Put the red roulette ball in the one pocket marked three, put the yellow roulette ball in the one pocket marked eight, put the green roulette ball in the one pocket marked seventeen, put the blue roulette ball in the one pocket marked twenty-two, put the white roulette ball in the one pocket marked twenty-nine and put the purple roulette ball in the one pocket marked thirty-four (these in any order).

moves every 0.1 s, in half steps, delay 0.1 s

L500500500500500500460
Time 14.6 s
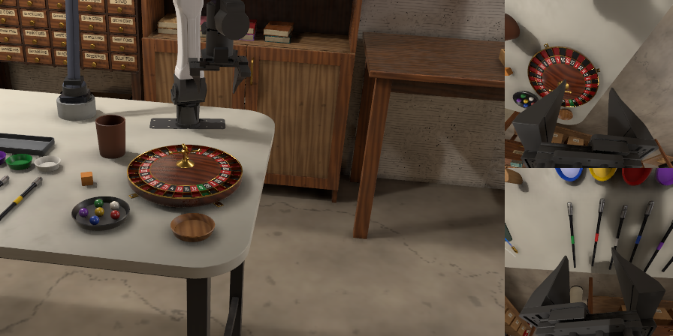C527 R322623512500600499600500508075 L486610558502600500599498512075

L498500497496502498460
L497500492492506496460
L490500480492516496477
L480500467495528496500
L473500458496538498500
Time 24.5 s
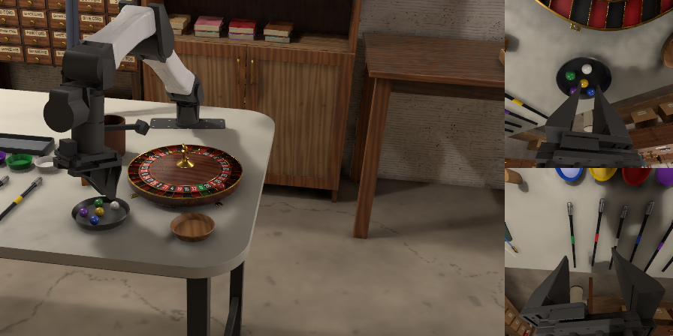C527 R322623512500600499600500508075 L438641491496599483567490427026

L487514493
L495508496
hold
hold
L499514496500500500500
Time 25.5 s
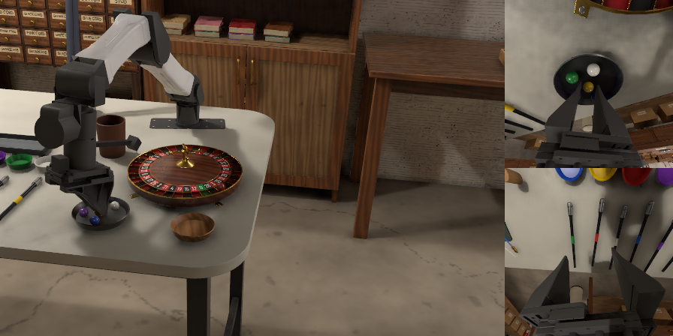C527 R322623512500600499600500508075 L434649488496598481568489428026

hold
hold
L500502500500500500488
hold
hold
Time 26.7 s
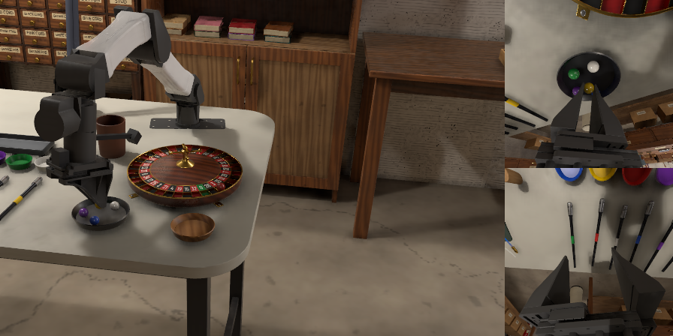C527 R322623512500600499600500508075 L434644490496598482569490428017

L526456586510484500500
L530474608513482500500
L534486616513480500500
L533496624513478497500
L532500627513478497500
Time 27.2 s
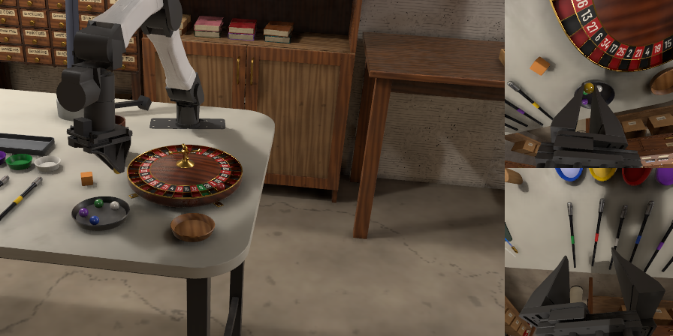C527 R322623512500600499600500508075 L440636511498599490577495437017

L533508628513478497500
L531514622512478499500
L528518612512480499500
L523520598509482498500
L517518571506488498500
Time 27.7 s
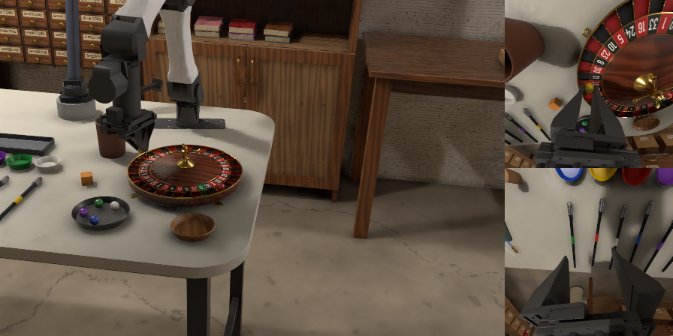C527 R322623512500600499600500508075 L448639539501600499587499451017

L511512540504492499500
L505506519
hold
hold
hold
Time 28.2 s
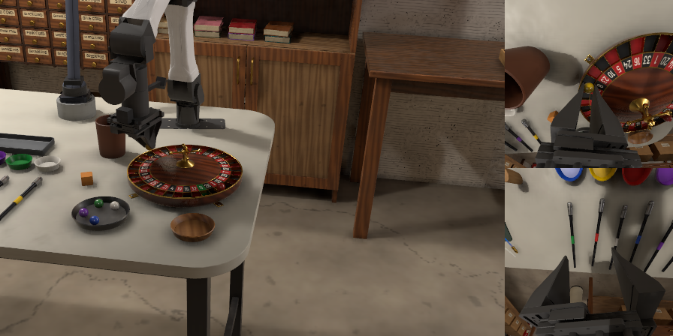C527 R322623512500600499600500508075 L450641547502600502589499455017

L501510502
L501520502
L501518502
L500512500500500503509
hold
L500504500
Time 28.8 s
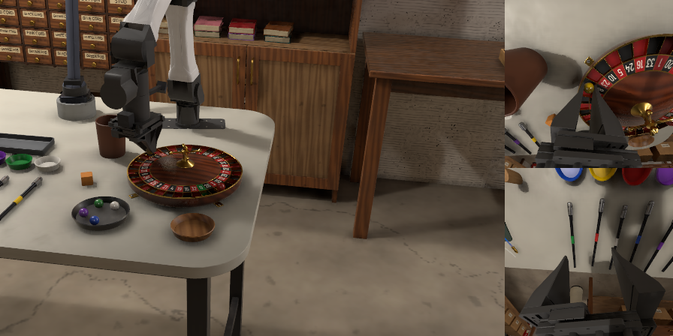C527 R322623512500600499600500508075 L450644547501600502589500455018

hold
L500500500500500500500
hold
hold
L500490500
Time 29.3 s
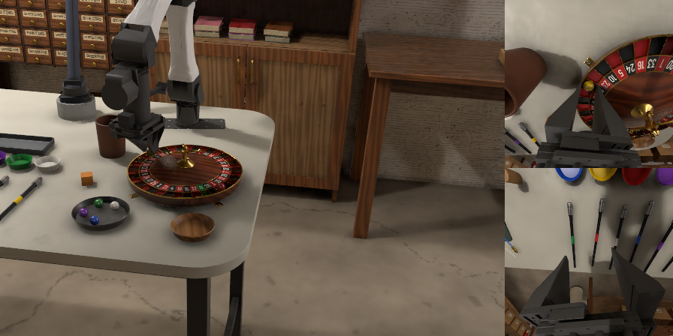C527 R322623512500600499600500508075 L450644547501600502589500455026

L500476497
L497458490500498500500
L492448476498498501500
L484456449496494501500
L474472424496492501500
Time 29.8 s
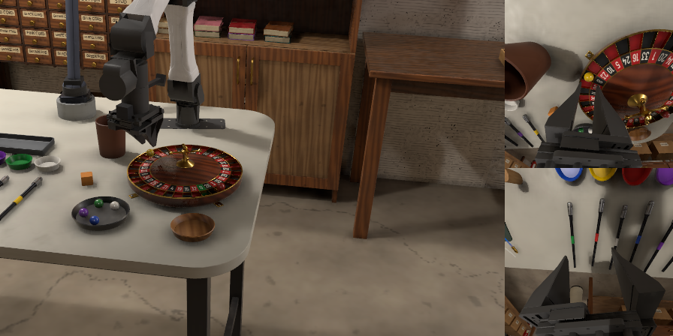C527 R322623512500600499600500508075 L449637545500600501590500456026

L467486404496488501500
L463496400496488501500
L462504395494486502500
L463512397494486502500
L462524395494486502500
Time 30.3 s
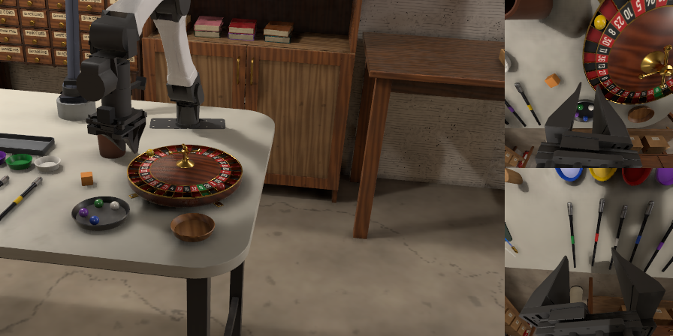C527 R322623512500600499600500508075 L442634524499600497593499463026

L465534398496486501500
L467540404496488501500
L471542416497488502500
L480536442497492502500
L490528470498496501500
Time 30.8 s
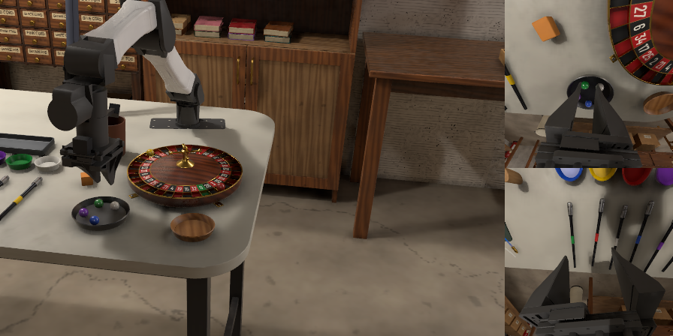C527 R322623512500600499600500508075 L433641500498600492596500473026

L496516488
hold
hold
hold
L498514497
L498526497500498500500
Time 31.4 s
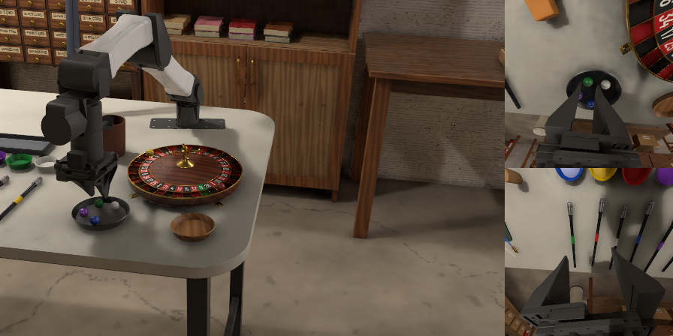C527 R322623512500600499600500508075 L432644497498600492597500475026

L498528497
L499522498
L500512500
hold
hold
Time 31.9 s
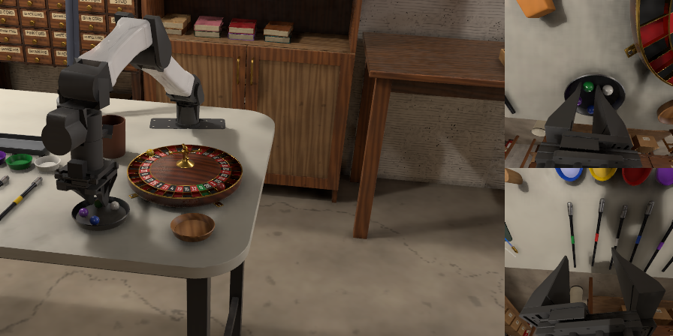C527 R322623512500600499600500508075 L431649496498600491597500476026

hold
L500500500500500500488
hold
hold
hold
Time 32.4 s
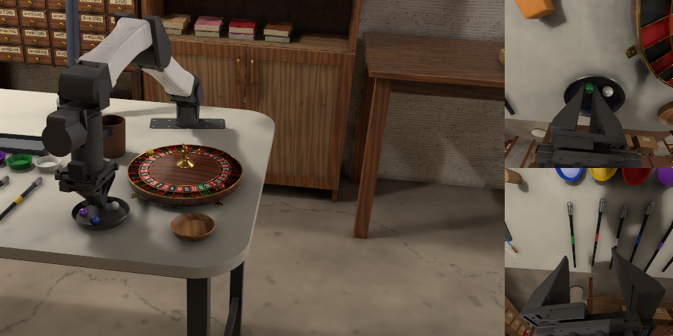C527 R322623512500600499600500508075 L432649496498600492597500476017

L500498500
L500488500
L501474502
L509454508
L522444521503498498500
L545452541508498497500
L568468559510496497500
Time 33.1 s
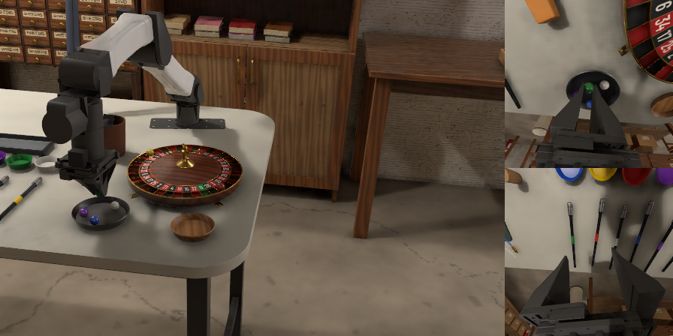C527 R322623512500600499600500508075 L433642498498600492597500476017

L574490567513496497500
L569508563512494499500
L550514545509496498500
L529514528
L513508513
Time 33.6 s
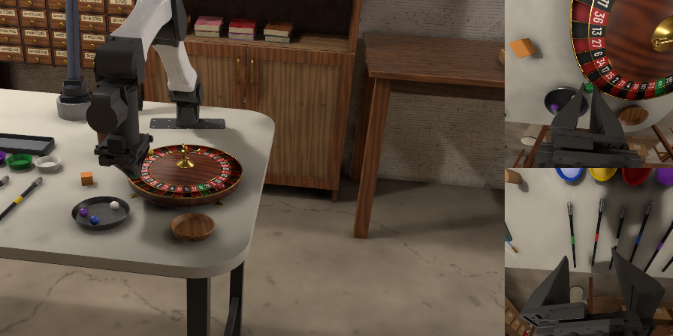C527 R322623512500600499600500508075 L448640511501600501598500480017

L505502506
L501500502500500500500
hold
L500500500
L500508500
L499514498
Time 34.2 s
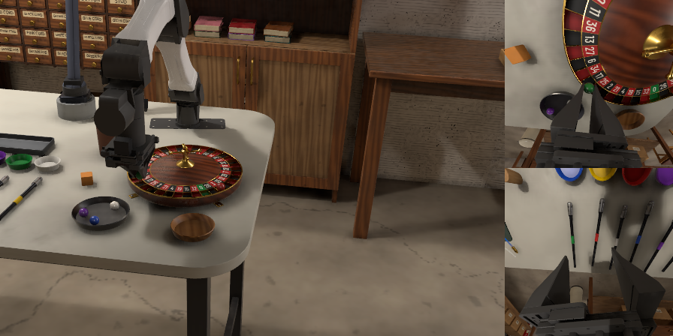C527 R322623512500600499600500508075 L450641512501600502598500480017

L500514497
L502510499500500500509
hold
hold
hold
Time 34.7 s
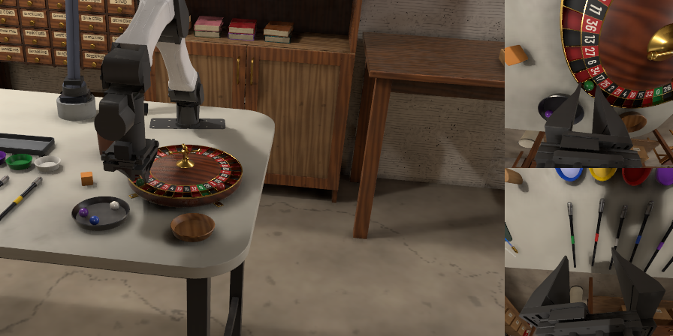C527 R322623512500600499600500508075 L450643512501600501598500480026

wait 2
L500490500
L499478498
L494462489497500500500
L488452474491498502500
L474462450485496504500
